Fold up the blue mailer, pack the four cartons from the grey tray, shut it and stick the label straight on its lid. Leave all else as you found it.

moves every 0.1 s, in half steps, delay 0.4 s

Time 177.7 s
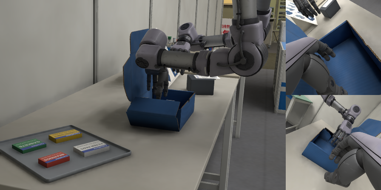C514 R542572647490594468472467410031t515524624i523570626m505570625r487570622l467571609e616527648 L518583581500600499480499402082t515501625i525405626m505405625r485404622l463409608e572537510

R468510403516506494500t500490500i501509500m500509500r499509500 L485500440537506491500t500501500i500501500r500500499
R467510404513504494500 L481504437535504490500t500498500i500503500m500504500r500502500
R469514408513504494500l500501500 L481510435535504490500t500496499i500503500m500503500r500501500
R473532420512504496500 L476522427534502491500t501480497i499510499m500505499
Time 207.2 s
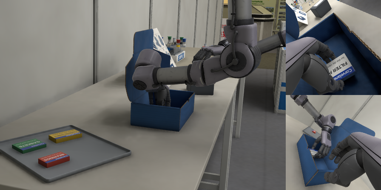C514 R562569622460587469431450448030t515524625i523570626m505569626r487569622l467571610e665512628 L520598578508600499472501404050t516483624i524418626m505418626r486417622l466423609e566537507

hold
hold
L500498500t500482497i500511499m500507499
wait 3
Lt501491499i500505500m500504500r500501500
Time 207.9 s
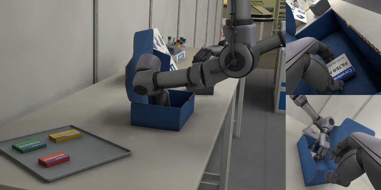C514 R562569622460587469431450448030t515524625i523570626m505569626r487569622l467571610e665512628 L520602578508600499473501404050t516483624i524418626m505418626r486417622l466423609e566538507

Lt501500500i500499500m500501500r500501500
Lt500501500m500499500r500499500l500499500
Li500499500
Lt499500500i500499500m500499500r500498500l500498500
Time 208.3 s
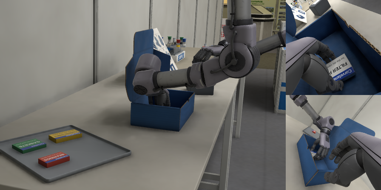C514 R562569622460587469431450448030t515524625i523570626m505569626r487569622l467571610e665512628 L520602578508600499473501404050t514483624i524419626m505418626r486417622l466423609e566538507

Lt500501500i500499500m500498500r500498500l500498500
Lt500505500i500495500m500495500r500495500l499495500
Lt501510500i501492500m500492500r499492500l498490500
Lt500512500i501490500m500490500r499490500l498490499
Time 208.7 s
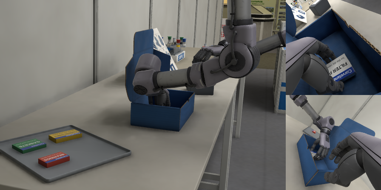C514 R562569622460587469431450448030t515524625i523570626m505569626r487569622l467571610e665512628 L520602578508600499473501404054t515485624i524417626m505417626r486416622l466423609e566538507

Lt500510500r499492500l498493499
Lt500506500m500497500r500496500l499496498
Li500500499r500500499
Li500501500m500501500r500502500
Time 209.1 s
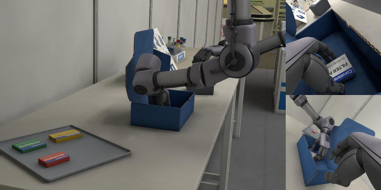C514 R562569622460587469431450448030t515524625i523570626m505569626r487569622l467571610e665512628 L520602578508600499473501404066t515492625i524411626m505411626r485410622l464414610e566538507

L500498500
L501474498501500503500
L501432498502500508500
L499408490503500509500
L493408474502500508500
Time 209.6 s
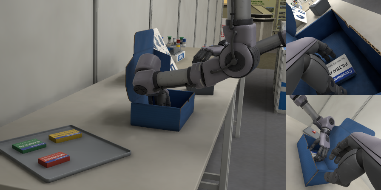C514 R562569622460587469431450448030t515524625i523570626m505569626r487569622l467571610e665512628 L520602578508600499473501404079t515500625i525407625m505406626r485406622l463411609e566538507

L483426449500500507500
L475458421
L469486405502500501500
L464496398
